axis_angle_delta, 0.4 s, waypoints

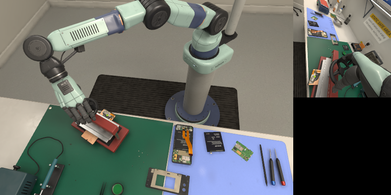R 711 97 185, 0 0 -100, -2 100 0, 92, tips 15 -6 125, 21 101 125, 4 100 125, -12 97 121, -27 97 106. Camera 671 524 742, -24 -50 -83, -83 55 -9

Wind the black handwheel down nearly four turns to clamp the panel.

position: -0.1 0.3 -0.2; rotation: 0.00 0.01 -1.00 40.5; gripper: 7.3; thumb: 0.0 2.0 0.3; index: 0.0 -1.4 0.2; middle: 0.0 -0.5 0.0; ring: 0.0 -0.3 0.0; little: 0.0 -0.1 0.1
